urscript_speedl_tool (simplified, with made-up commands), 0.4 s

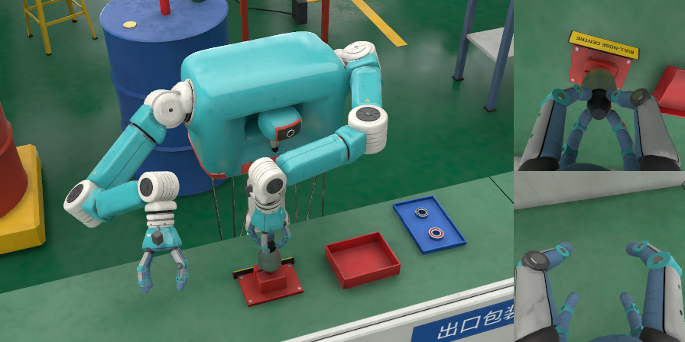R -240 1074 912, 4 74 -67, -76 46 46, 89, tips 0 -51 123, 51 0 123, 0 51 123, -51 0 123. L -10 1140 1092, -1 100 0, 26 0 97, 29, tips 0 21 123, 22 0 123, 0 -22 123, -22 0 123. Base. Camera 1304, -2 64 77, 100 4 0

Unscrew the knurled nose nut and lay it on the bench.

right: speedl(in_tool([0.000, 0.000, 0.000, 0.00, 0.00, 0.00]), a=5)
right: rq_move(74)
right: set_thumb([0.000, 0.000, 0.000])
right: set_index([0.000, 0.000, 0.000])
right: set_middle([0.000, 0.000, 0.000])
right: set_ring([0.000, 0.000, 0.000])
left: speedl(in_tool([0.001, 0.001, -0.002, 0.00, 0.01, -1.26]), a=5)
left: rq_move(208)
left: set_thumb([0.000, -0.011, -0.008])
left: set_index([-0.020, 0.000, -0.011])
left: set_middle([0.000, 0.020, -0.012])
left: set_ring([0.024, 0.000, -0.010])
set_base([0.000, 0.000, 0.000])
